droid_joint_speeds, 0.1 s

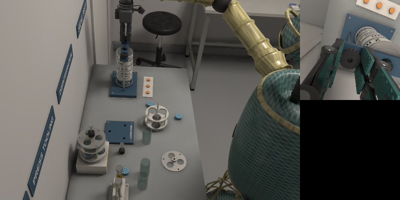R joints 112 39 83 85 106 99 -161, 820 -208 1052, 0 0 -100, -45 89 0, 29. Torso joints 498. Camera 187 951 1868, 28 -68 -68, -90 -44 7

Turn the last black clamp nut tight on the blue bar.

[0.10, -0.01, -0.15, -0.01, 0.09, -0.08, 1.54, 1.00, 0.000]
